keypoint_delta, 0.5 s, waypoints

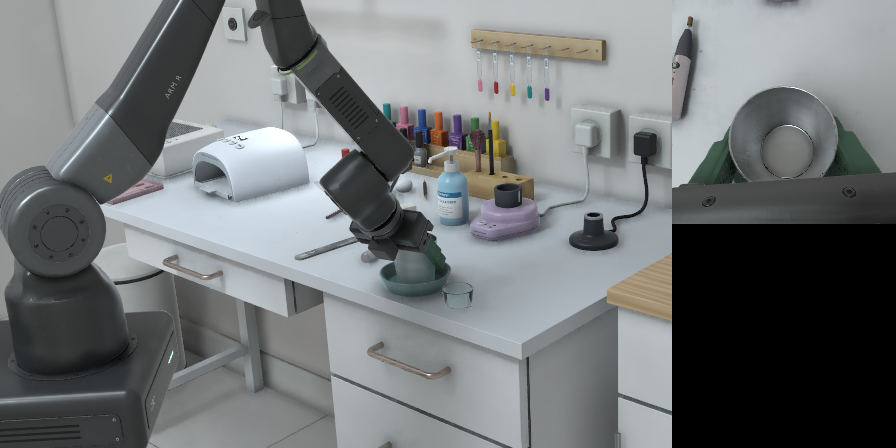R 72 633 1616, 39 72 57, 82 0 -57, 68. Camera 678, -3 33 94, 100 8 0

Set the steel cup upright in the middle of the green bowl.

R500501500483500511516500488
